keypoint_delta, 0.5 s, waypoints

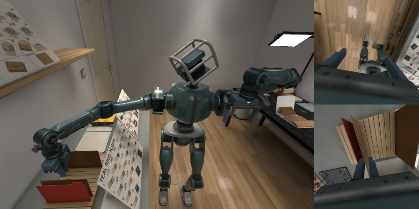R -410 592 403, 2 100 0, -5 0 100, 13. L 382 379 530, 0 100 0, -100 0 2, 110. Base. Camera 1649, 1 50 87, 100 -2 0

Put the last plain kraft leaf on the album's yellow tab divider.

R492538488499501498499501498 L500500500 B500500500
